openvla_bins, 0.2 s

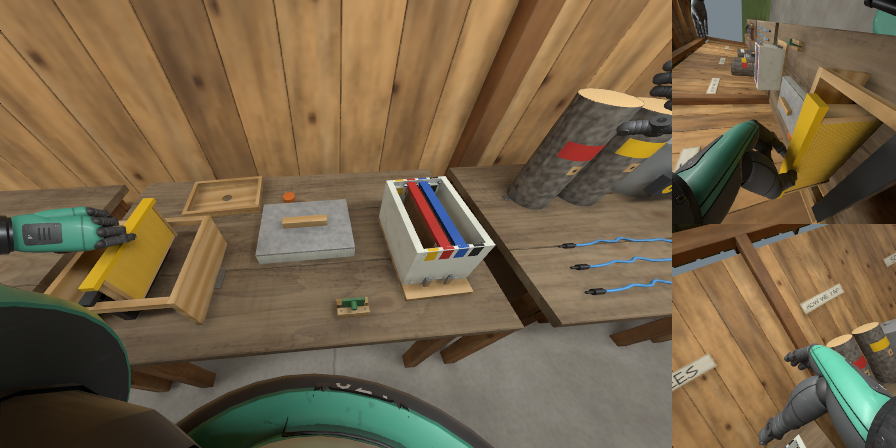R 390 -154 274, -61 -44 66, 69 -71 17, 96, tips 15 -12 123, 21 106 124, 4 106 125, -13 107 122, -28 104 102. L -457 26 475, -6 -2 100, -100 6 -6, 9, tips 17 -30 124, 17 -64 126, 7 -44 65, -10 -40 57, -21 -40 52. Base. Head 10 47. Camera 587, 0 -66 -75

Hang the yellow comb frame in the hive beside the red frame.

128 128 128 128 128 128 255 128 128 128 128 128 128 128 128 128 128 128 128 128 128 128 130 103 103 128 128 128 0 128 128 128 128 128 128 128 127 127 128 128 128 128 128 128 128 128 128 128 128
